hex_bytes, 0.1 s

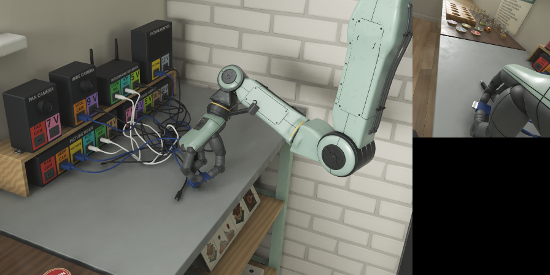R 13 683 1085, 13 97 -22, -87 0 -49, 7, tips 23 38 128, 24 73 131, 8 55 74, -14 52 66. Base. Camera 707, 1 46 89, 100 -2 0

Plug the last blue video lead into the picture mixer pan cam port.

83889F7AE7CE7FD8C7FFF8008008008008008008008008127FF801811800800800
